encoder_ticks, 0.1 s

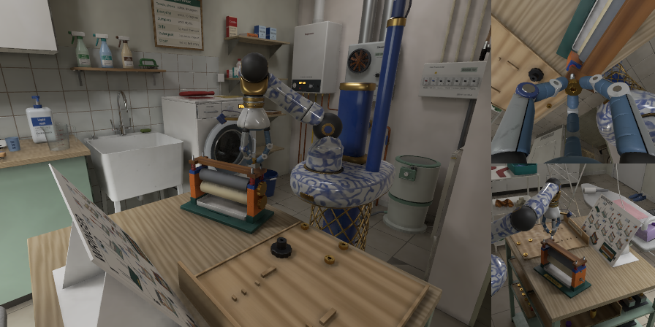R joints 58 57 99 103 -56 90 -145, 479 2 224, 0 -1 -100, -97 -23 0, 19, tips 0 -17 146, 16 9 146, -15 8 146. Torso joints 567. Base. Camera 1005 517 444, -66 -69 -30, -72 69 1
2704,2698,3170,3221,1407,3076,398,19,0,-17,146,16,9,146,-15,8,146,567,0,0,2048

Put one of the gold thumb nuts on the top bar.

2700,2704,3166,3215,1409,3077,394,4,0,-7,141,3,2,139,-3,1,139,567,0,0,2048
